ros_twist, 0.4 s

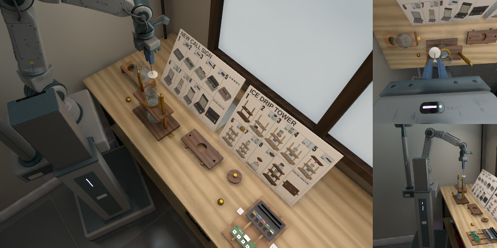R 37 -406 333, 0 -2 -100, -97 -26 0, 12. Base. Camera -742 -202 1095, 49 -23 -84, -43 -90 -1

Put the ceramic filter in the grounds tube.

twist: {linear: {x: -0.117, y: 0.070, z: -0.012}, angular: {x: 0.00, y: 0.00, z: -0.02}}
gripper: {position: 0.008}
cmd_vel: {linear: {x: 0.000, y: 0.000}, angular: {z: 0.000}}
